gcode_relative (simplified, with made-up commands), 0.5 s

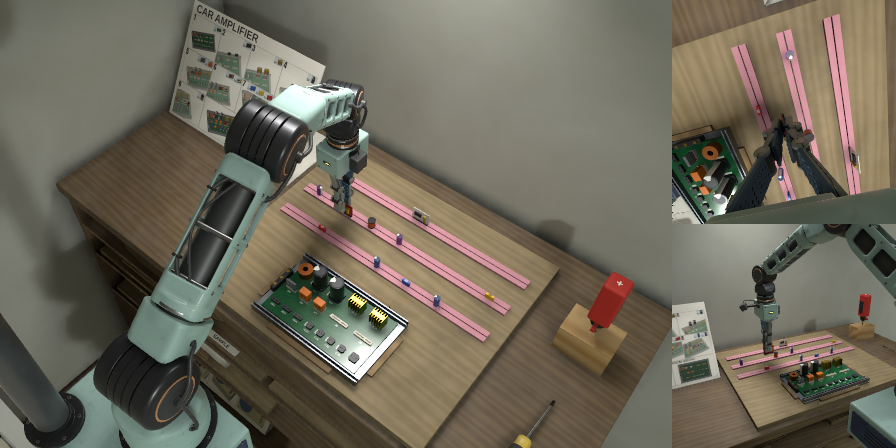R 614 129 101, 0 0 -100, 100 -1 0, 6. Base. Camera -132 -469 1170, 49 41 -77, 63 -77 0

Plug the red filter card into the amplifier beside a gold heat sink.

G91 G1 X-94.2 Y-70.3 Z32.7 A0.0 B0.0 C0.0 S0.0
